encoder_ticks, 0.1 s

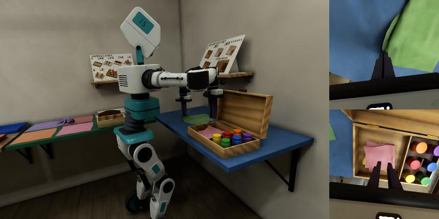R joints 78 89 -75 126 -89 93 -133, 327 -391 936, 0 -1 -100, -19 -98 1, 20. L joints 98 13 -114 94 -83 68 -75, 431 26 843, 0 0 -100, 45 -89 0, 2. Torso joints 356. Base. Camera -407 -1081 1234, 49 84 -23, 85 -52 -8
2940,3064,1191,3478,1039,3104,539,20,3162,2196,750,3119,1100,2817,1197,2,356,0,0,2048

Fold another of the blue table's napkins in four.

2939,3073,1191,3480,1040,3101,538,20,3160,2187,753,3112,1101,2818,1195,0,356,0,0,2049
